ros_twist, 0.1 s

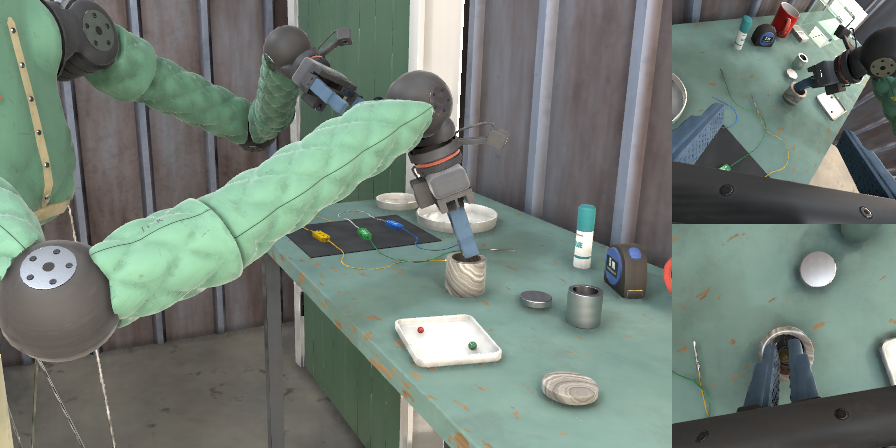R 860 130 67, 32 15 -93, 43 -90 0, 10. L 630 299 218, 81 -35 -47, -21 -92 32, 110. Camera 1069 -800 372, -39 88 -28, 92 40 0

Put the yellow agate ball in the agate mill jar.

right_twist: {linear: {x: 0.001, y: 0.002, z: -0.003}, angular: {x: 0.00, y: 0.00, z: 0.00}}
right_gripper: {position: 0.020}
left_twist: {linear: {x: 0.001, y: -0.002, z: 0.000}, angular: {x: 0.00, y: 0.00, z: 0.00}}
left_gripper: {position: 0.110}
